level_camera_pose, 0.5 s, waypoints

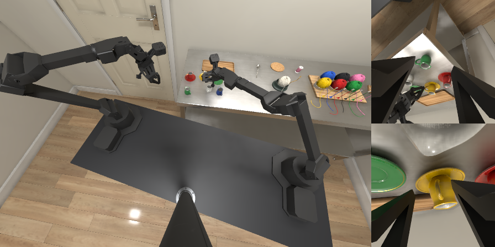R 157 616 636, -16 76 63, -97 0 -25, 42. L -141 461 469, 32 93 17, -46 -1 89, 42. Camera 665, 0 90 43, 100 0 0
R539654409484576563403500475042 L465615367532593517454499589042

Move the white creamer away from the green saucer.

R530645388498581558400497500042 L465615367532593517454500589042
